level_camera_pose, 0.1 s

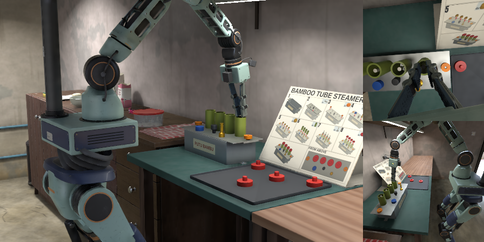R 220 315 2001, 17 97 15, 65 0 -76, 17. Base. Camera 1283, 0 17 98, 100 1 0
R555579750517597515565500424017 B500500500

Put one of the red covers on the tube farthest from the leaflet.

R555575749517597515565500424017
